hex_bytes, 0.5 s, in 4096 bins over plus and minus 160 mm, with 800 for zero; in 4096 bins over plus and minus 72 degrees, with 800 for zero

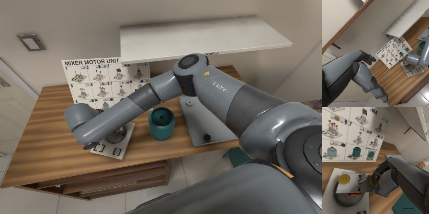R -189 564 325, 0 100 0, 64 0 76, 17, tips 15 28 123, 25 63 124, 6 61 123, -13 40 59. L -423 104 136, -1 100 0, -1 0 -100, 96, tips 17 13 122, 29 -106 123, 6 -107 125, -18 -107 121. Base. Head -20 54. Camera 1591, 0 80 60, 100 0 0

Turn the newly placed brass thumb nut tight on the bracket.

7F58097FE806800985B417F176481080E86C80380087C8067FF7F580C800800800800800800000800800800800800800800800800800800800800800800800800
